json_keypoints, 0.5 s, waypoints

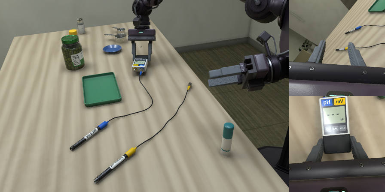R 251 -639 35, 34 22 -91, 54 -84 0, 54. L 485 -176 194, 64 -75 -15, -55 -31 -78, 48. Camera 1073 128 565, -61 -57 -54, -66 75 -5
{"right": {"points": [209.9, -665.5, 144.6, 231.1, -607.4, 35.2, 271.4, -670.0, 35.1]}, "left": {"points": [408.4, -85.6, 212.4, 466.2, -186.6, 167.6, 503.8, -165.5, 220.6]}}

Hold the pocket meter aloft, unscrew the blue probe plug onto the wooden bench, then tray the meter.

{"right": {"points": [265.8, -640.0, 180.3, 283.8, -573.8, 76.7, 329.9, -618.8, 76.0]}, "left": {"points": [421.8, -96.4, 208.1, 460.1, -203.8, 157.6, 502.1, -191.8, 210.1]}}
